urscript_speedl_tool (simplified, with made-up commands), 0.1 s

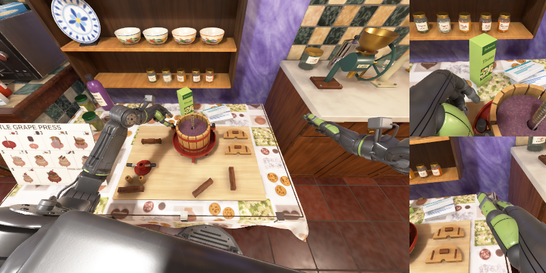R 331 389 299, -64 74 22, 32 -1 95, 28, tips 55 104 74, 26 141 100, 5 154 102, -18 145 97, -40 123 85. L -160 474 479, 60 79 12, 20 0 -98, 30, tips 15 -16 124, 15 -78 125, 6 -44 74, -10 -41 66, -21 -39 60. Base. Camera 675, 0 78 63, 100 0 0

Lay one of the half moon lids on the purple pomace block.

right: speedl(in_tool([0.000, 0.000, 0.000, 0.00, 0.00, 0.00]), a=5)
right: rq_move(179)
right: set_thumb([0.000, 0.000, 0.000])
right: set_index([0.000, 0.000, 0.000])
right: set_middle([0.000, 0.000, 0.000])
right: set_ring([0.000, 0.000, 0.000])
right: set_little([0.000, 0.000, 0.000])
left: speedl(in_tool([0.010, -0.058, -0.039, -0.39, -0.40, 0.65]), a=5)
left: rq_move(175)
left: set_thumb([0.000, 0.000, 0.000])
left: set_index([0.000, 0.000, 0.000])
left: set_middle([0.000, 0.000, 0.000])
left: set_ring([0.000, 0.000, 0.000])
left: set_little([0.000, 0.000, 0.000])
set_base([0.000, 0.000, 0.00])
